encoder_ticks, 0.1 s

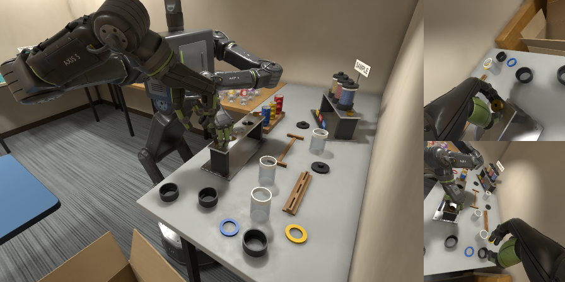R joints 130 81 -110 98 124 -82 -43, 403 -371 363, 0 0 -100, 46 89 0, 18, tips 15 30 124, 24 63 125, 6 63 125, -10 40 66, -21 39 60. L joints 72 -3 -95 118 35 -99 93, 292 -134 147, 0 1 -100, -91 41 1, 22, tips 16 -28 124, 24 -65 125, 6 -65 125, -10 -40 60, -21 -40 55. Torso joints 465. Base. Camera 683 -686 573, -52 68 -53, 81 58 -6
3529,2967,800,3158,3463,1112,1560,18,15,30,124,24,63,125,6,63,125,-10,40,66,-21,39,60,2865,2010,969,3396,2451,918,3102,22,16,-28,124,24,-65,125,6,-65,125,-10,-40,60,-21,-40,55,465,0,0,2048

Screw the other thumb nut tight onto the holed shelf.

3529,2968,800,3156,3464,1111,1559,18,15,30,124,24,63,125,6,63,125,-10,40,66,-21,39,60,2892,2111,973,3423,2500,1165,2814,7,16,-43,120,23,-59,124,6,-57,123,-10,-41,57,-21,-41,52,464,0,0,2048
